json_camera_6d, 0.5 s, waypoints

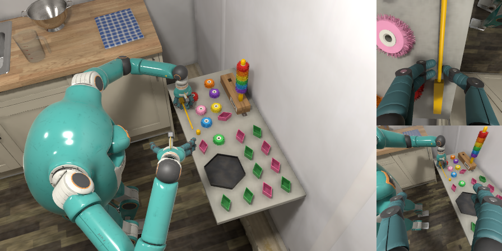R -54 66 1214, 1 -28 96, 100 -4 -2, 126, tips 0 -75 146, 12 74 147, -12 74 147. L -20 -100 1780, 7 62 78, -96 27 -12, 13, tips 0 15 145, 12 -14 147, -12 -15 147. Base. Camera 1349, -7 -62 -78
{"right": {"position": [-0.054, 0.066, 1.214], "rotation": [-0.046, -0.959, -0.280, 0.999, -0.041, -0.025], "gripper": 0.126, "thumb": [0.000, -0.075, 0.146], "index": [0.012, 0.074, 0.147], "middle": [-0.012, 0.074, 0.147]}, "left": {"position": [-0.020, -0.100, 1.780], "rotation": [0.284, 0.739, -0.611, -0.956, 0.266, -0.122], "gripper": 0.013, "thumb": [0.000, 0.015, 0.145], "index": [0.012, -0.014, 0.147], "middle": [-0.012, -0.015, 0.147]}, "base": [0.000, 0.000, 0.000]}

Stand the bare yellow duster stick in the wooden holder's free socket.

{"right": {"position": [-0.053, 0.066, 1.215], "rotation": [-0.045, -0.959, -0.280, 0.999, -0.040, -0.024], "gripper": 0.126, "thumb": [0.000, -0.075, 0.146], "index": [0.012, 0.074, 0.147], "middle": [-0.012, 0.074, 0.147]}, "left": {"position": [-0.020, -0.099, 1.782], "rotation": [0.284, 0.739, -0.611, -0.956, 0.265, -0.123], "gripper": 0.000, "thumb": [0.000, 0.008, 0.146], "index": [0.012, -0.007, 0.147], "middle": [-0.012, -0.007, 0.147]}, "base": [0.000, 0.000, 0.000]}
